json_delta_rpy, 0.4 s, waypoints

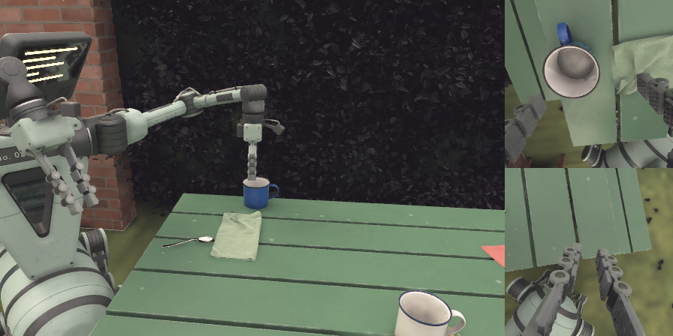R 453 33 254, 46 21 -86, 42 -91 0, 22. L 284 566 123, 0 -1 -100, 77 -64 1, 116. Camera 1118 -103 553, -73 58 -36, 62 78 1

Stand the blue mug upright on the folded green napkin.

{"right": {"position": {"x": 0.2, "y": 0.0, "z": 0.2}, "rotation": {"roll": -0.2, "pitch": -0.3, "yaw": 0.3}}, "left": {"position": {"x": -16.0, "y": 27.0, "z": -1.1}, "rotation": {"roll": 0.7, "pitch": 0.0, "yaw": 4.3}}}
